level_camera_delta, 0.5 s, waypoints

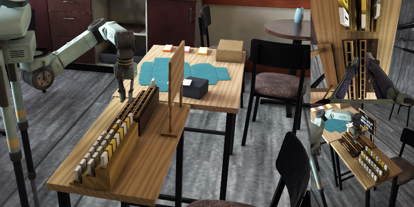R -121 700 1529, 0 100 0, -97 0 23, 19. Base. Camera 852, 0 43 90, 100 0 0

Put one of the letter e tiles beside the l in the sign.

R422519316499500500500 B500500500
